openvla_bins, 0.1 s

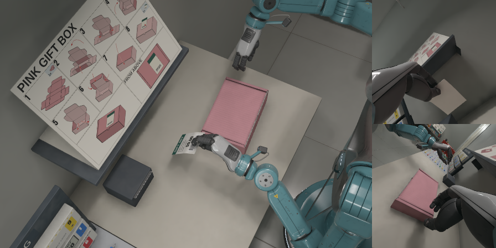R 199 -204 1494, 5 47 88, -61 72 -35, 30, tips 15 24 125, 21 69 126, 4 70 125. L 36 54 1325, -75 -11 65, 48 59 65, 0, tips 15 -42 123, 19 -51 125, 5 -52 125. Base. Camera 1377, -7 -48 -88

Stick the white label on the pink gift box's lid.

119 131 129 129 123 126 81 128 128 128 128 128 128 128 128 128 140 114 136 128 128 127 0 128 128 128 128 128 128 128 128 128 128 128 128
